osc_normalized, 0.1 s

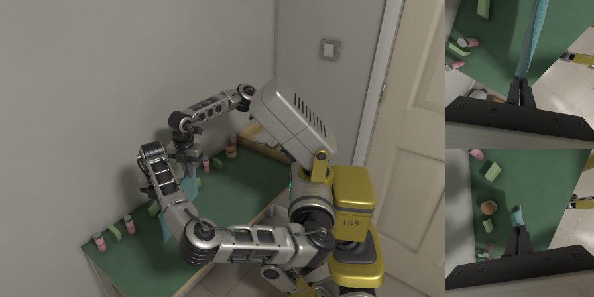R 465 -47 197, 0 0 -100, -99 11 0, 5. L 489 129 196, 0 0 -100, -99 11 0, 5. Base. Camera 128 778 886, 20 -81 -56, -98 -20 -6

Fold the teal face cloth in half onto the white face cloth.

[-0.006, -0.042, 0.000, -0.004, 0.001, 0.025, 0.93, -0.032, -0.036, 0.002, -0.001, -0.001, 0.024, 0.92, 0.000, 0.000, 0.000]
